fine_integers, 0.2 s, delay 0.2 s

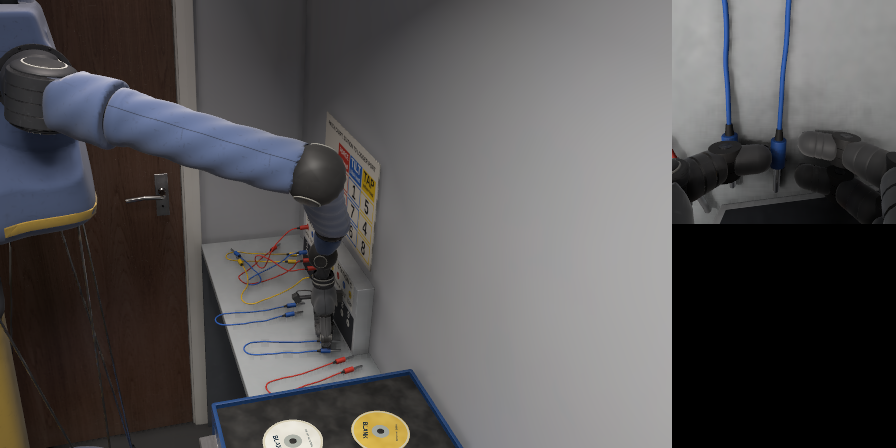R 700 -327 9, 5 -5 -100, 41 91 -2, 20, tips 0 -22 158, 15 21 160, -15 20 160. Base. Camera -64 -1661 1144, 45 77 -45, 88 -48 6
70016,-32667,925,6468,30114,-535,1984,0,-2186,15843,1517,2068,16022,-1517,2027,16031,0,0,0

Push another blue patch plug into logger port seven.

70232,-32220,738,5014,30420,-364,1980,0,-2181,15867,1517,2078,16015,-1517,2053,16045,-5,3,-3
